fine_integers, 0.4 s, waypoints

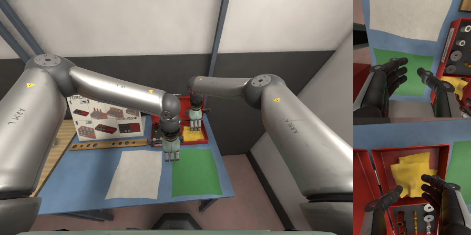R 647 -111 83, -5 -1 -100, -99 -9 5, 40, tips 0 -30 145, 23 28 147, 0 28 147, -23 28 147. L 421 24 133, 0 0 -100, 100 9 0, 20, tips 0 20 145, 23 -18 146, 0 -18 146, -23 -18 147. Base. Head 0 45. Camera 138 0 672, 70 0 -71, 0 -100 0
64658,-11098,8288,22832,-20906,-484,3975,0,-2979,14517,2303,2803,14685,0,2766,14656,-2303,2822,14666,42057,2417,13255,-21159,-23163,12,2043,0,1995,14518,2303,-1782,14647,0,-1818,14640,-2303,-1756,14661,0,0,0,2,7854

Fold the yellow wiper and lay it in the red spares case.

66458,-10498,8288,23107,-21167,15,3994,0,-3022,14510,2303,2814,14679,0,2777,14649,-2303,2833,14659,42065,2433,13247,-21202,-23205,-70,2182,0,2024,14454,2303,-1824,14633,0,-1864,14643,-2303,-1815,14645,-6,-77,-4,2,7852
